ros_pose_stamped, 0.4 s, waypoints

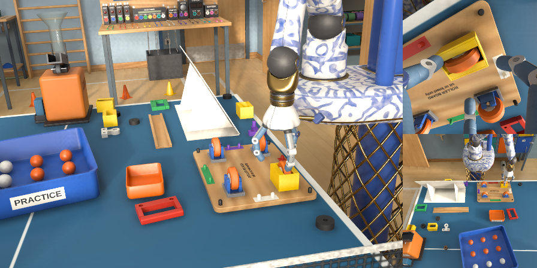R 314 313 100, 0 -1 -100, 83 56 -1, 79, tips 0 -48 147, 41 24 147, -41 24 146. Base. Camera 654 1239 566, -14 -92 -37, -98 17 -5
pose: {position: {x: 0.3137, y: 0.3129, z: 0.1001}, orientation: {x: 0.468, y: 0.884, z: -0.007, w: 0.003}}
gripper: {position: 0.0787}
thumb: {thumb_x: 0.0000, thumb_y: -0.0476, thumb_z: 0.1470}
index: {index_x: 0.0405, index_y: 0.0237, index_z: 0.1467}
middle: {middle_x: -0.0412, middle_y: 0.0238, middle_z: 0.1461}
base: {forward: 0.0000, left: 0.0000, turn_left: 0.000}

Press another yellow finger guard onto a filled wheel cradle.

pose: {position: {x: 0.4008, y: 0.3035, z: 0.1230}, orientation: {x: 0.336, y: 0.942, z: -0.008, w: 0.003}}
gripper: {position: 0.0791}
thumb: {thumb_x: 0.0000, thumb_y: -0.0475, thumb_z: 0.1470}
index: {index_x: 0.0405, index_y: 0.0236, index_z: 0.1468}
middle: {middle_x: -0.0413, middle_y: 0.0238, middle_z: 0.1461}
base: {forward: 0.0001, left: 0.0001, turn_left: 0.000}
